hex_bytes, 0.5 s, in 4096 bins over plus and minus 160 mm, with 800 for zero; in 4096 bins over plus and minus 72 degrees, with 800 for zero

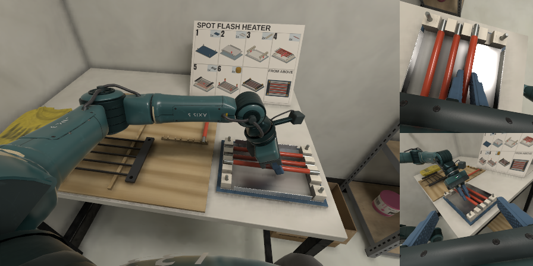R 395 274 179, -70 31 65, 68 0 73, 110. L 211 429 326, 51 86 -8, -15 -1 -99, 13. Base. Camera 470, 0 68 73, 100 0 0

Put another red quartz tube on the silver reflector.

8008008008008008000007AC7FA88C800800800EB1800800800
